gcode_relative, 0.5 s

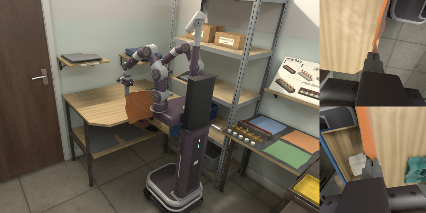R 382 -93 1013, 1 0 -100, 100 0 1, 5. L 387 264 1022, 2 0 -100, -100 1 -2, 3. Base. Camera -1100 1169 1744, 69 -58 -43, -62 -78 6

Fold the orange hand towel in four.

T1 G91 G1 X64.8 Y0.0 Z-34.3 A-0.1 B-1.9 C0.1 S6.7
T2 G91 G1 X64.9 Y-0.5 Z-34.2 A-0.3 B-2.1 C0.1 S0.0
